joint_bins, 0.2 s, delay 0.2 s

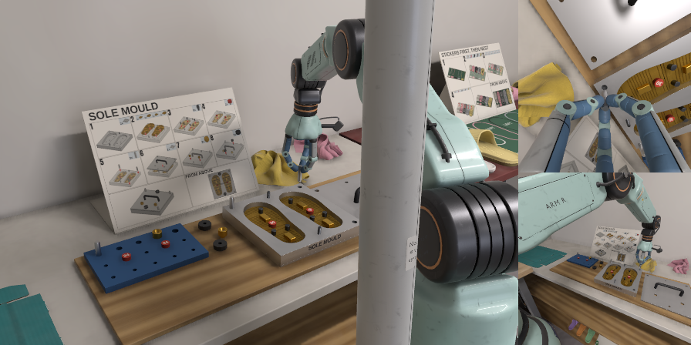R joints 23 52 59 3 62 -144, 589 -254 105, 0 0 -100, -50 87 0, 6, tips 0 -9 146, 10 5 146, -11 6 146. Torso joints 280. Base. Camera -297 527 657, 73 -53 -44, -58 -82 3

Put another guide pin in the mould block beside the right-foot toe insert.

128 128 128 128 128 128 0 128 128 128 128 128 128 128 128 128 128 128 128 128
